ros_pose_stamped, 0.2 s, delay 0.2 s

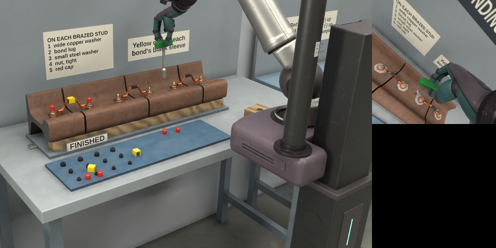R 682 -1 1079, -1 0 -100, 99 15 -1, 14, tips 15 33 124, 24 62 125, 6 63 125, -10 43 56, -22 42 51. Base. Camera -711 1003 1539, 71 -57 -41, -61 -79 4
pose: {position: {x: 0.6823, y: -0.0008, z: 1.0795}, orientation: {x: -0.650, y: -0.760, z: 0.003, w: 0.001}}
gripper: {position: 0.0143}
thumb: {thumb_x: 0.0146, thumb_y: 0.0328, thumb_z: 0.1238}
index: {index_x: 0.0239, index_y: 0.0615, index_z: 0.1254}
middle: {middle_x: 0.0061, middle_y: 0.0625, middle_z: 0.1253}
ring: {ring_x: -0.0101, ring_y: 0.0431, ring_z: 0.0559}
little: {little_x: -0.0218, little_y: 0.0419, little_z: 0.0509}
base: {forward: 0.0000, left: 0.0000, turn_left: 0.000}

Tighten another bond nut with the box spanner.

pose: {position: {x: 0.6823, y: 0.0230, z: 1.0795}, orientation: {x: -0.515, y: -0.857, z: 0.003, w: 0.001}}
gripper: {position: 0.0001}
thumb: {thumb_x: 0.0168, thumb_y: 0.0573, thumb_z: 0.1138}
index: {index_x: 0.0218, index_y: 0.0478, index_z: 0.1204}
middle: {middle_x: 0.0054, middle_y: 0.0505, middle_z: 0.1198}
ring: {ring_x: -0.0102, ring_y: 0.0431, ring_z: 0.0555}
little: {little_x: -0.0214, little_y: 0.0417, little_z: 0.0512}
base: {forward: -0.0002, left: 0.0000, turn_left: 0.000}
